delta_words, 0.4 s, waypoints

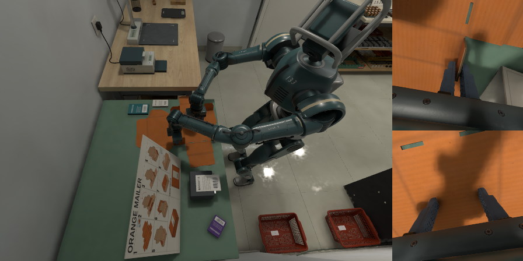R 41 886 634, 0 100 0, 98 0 21, 70. L -61 852 483, 0 100 0, 18 0 -98, 10. Base. Camera 901, 4 84 54, 100 -5 0

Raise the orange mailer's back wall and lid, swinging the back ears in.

R right 1 down 16 tipaway 0 open 1 L left 2 down 2 near 1 close 9 B500500500
